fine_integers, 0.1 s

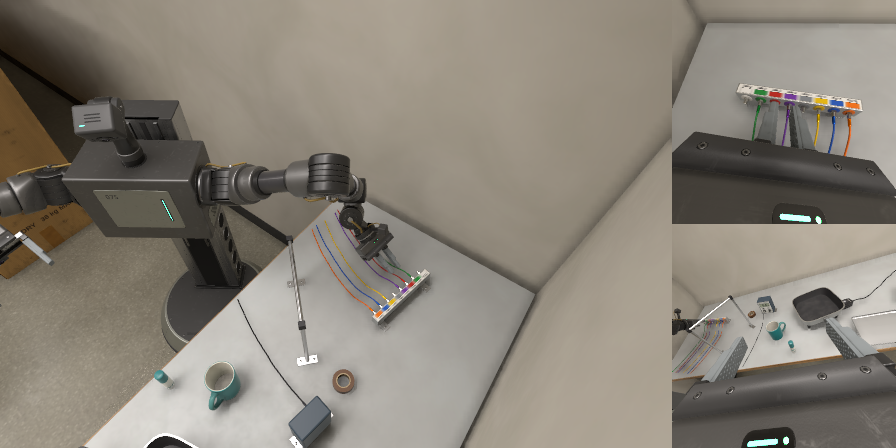R 467 -84 425, 50 78 -39, 83 -55 -5, 110. L 227 756 114, 50 63 -60, 69 -71 -17, 17. Base. Camera 873 583 1144, -62 0 -78, -1 100 0
46701,-8365,42499,-19870,-10207,-12828,11000,22669,75613,11362,-23052,-8282,-10452,1700,0,0,0

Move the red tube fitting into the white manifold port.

46724,-8404,42480,-19869,-10200,-12832,11000,21213,75894,9355,-23106,-7585,-9722,1700,24,0,1
